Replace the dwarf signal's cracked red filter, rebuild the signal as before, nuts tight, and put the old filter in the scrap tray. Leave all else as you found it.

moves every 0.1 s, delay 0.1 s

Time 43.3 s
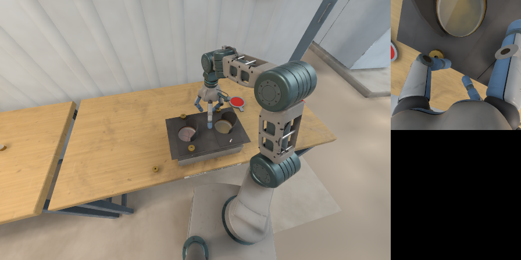C555 R517635376501600501400501500041t500475654i624500638m500535658r376500638e552550315 E507555

R527502495t500490504
R521502510t500488504
R510501520t500489503
R494500524
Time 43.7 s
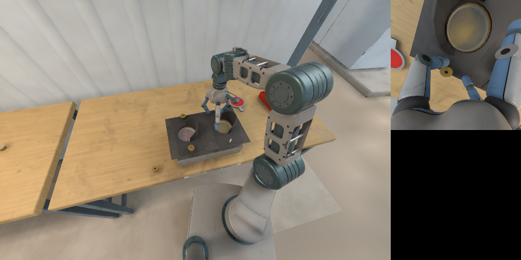C555 R524636378500600500400500501052t500464658i624500638m500535658r376500638e554551315 E507555

R482500521t500499500e487511520
R477500513t500504499
R476500503t500507499
R482499490t500508498
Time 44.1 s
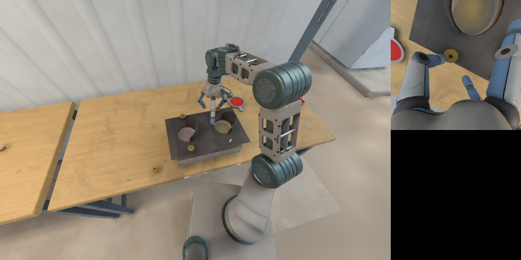C555 R517636384500600500400500501055t500461659i624500638m500535658r376500638e548554321 E507555

R492499479t500507499
R508500474t500504499
R520500475
R527501483t500495502
